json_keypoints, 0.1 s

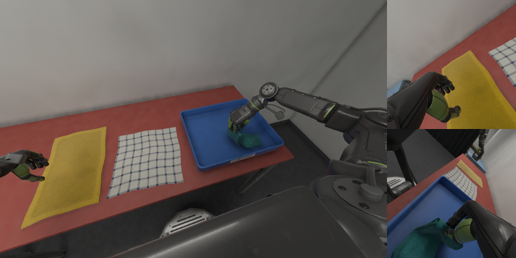R 414 -339 95, 1 0 -100, 0 100 0, 3, tips 16 34 125, 21 51 126, 4 52 126, -12 47 121, -27 49 110. L 418 435 156, -1 1 -100, -98 -18 1, 40, tips 15 -19 124, 21 -74 125, 4 -74 125, -12 -75 121, -28 -77 109. Base. Camera 95 -22 609, 59 -19 -78, -30 -96 0
{"right": {"points": [412.4, -338.9, 215.2, 414.1, -350.1, 95.2, 414.2, -327.5, 95.2], "thumb": [15.6, 34.1, 125.2], "index": [20.5, 51.5, 125.9], "middle": [4.2, 51.8, 125.8], "ring": [-12.2, 47.2, 121.3], "little": [-27.2, 49.0, 109.6]}, "left": {"points": [418.5, 433.8, 275.7, 387.9, 429.4, 155.9, 447.4, 440.4, 155.6], "thumb": [15.1, -18.7, 124.3], "index": [21.1, -74.2, 125.2], "middle": [4.1, -74.3, 125.0], "ring": [-12.4, -75.0, 121.3], "little": [-27.8, -76.9, 109.4]}, "base": [0.0, 0.0, 0.000]}

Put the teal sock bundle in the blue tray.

{"right": {"points": [406.8, -378.5, 227.7, 408.2, -388.2, 107.7, 408.2, -368.2, 107.7], "thumb": [17.2, 58.9, 116.0], "index": [20.1, 38.4, 120.9], "middle": [4.6, 45.1, 122.5], "ring": [-12.1, 47.8, 121.1], "little": [-27.1, 48.9, 109.6]}, "left": {"points": [418.2, 433.6, 275.8, 387.7, 429.2, 156.0, 447.1, 440.2, 155.7], "thumb": [14.7, -18.5, 124.3], "index": [21.1, -74.0, 125.2], "middle": [4.2, -74.2, 125.0], "ring": [-13.1, -74.3, 122.0], "little": [-27.3, -76.5, 108.8]}, "base": [-0.1, 0.2, 0.000]}
